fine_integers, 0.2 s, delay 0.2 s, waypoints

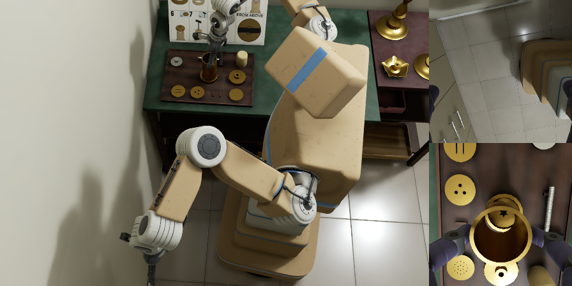R 391 -352 141, 21 3 -98, 15 -99 0, 52, tips 0 -34 145, 0 34 146. L 344 442 294, 0 0 -100, 0 -100 0, 126, tips 0 75 146, 0 -74 147. Base. Camera 141 619 1432, 10 -43 -90, -98 -22 -1
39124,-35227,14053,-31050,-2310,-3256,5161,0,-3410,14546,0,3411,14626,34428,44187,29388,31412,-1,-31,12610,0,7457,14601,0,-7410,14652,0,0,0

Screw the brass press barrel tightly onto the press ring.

39712,-35937,12120,-31051,-2303,-3262,3666,0,-165,13370,0,-1208,12626,34393,44178,29400,31405,0,-14,12610,0,7458,14601,0,-7410,14652,3,1,5
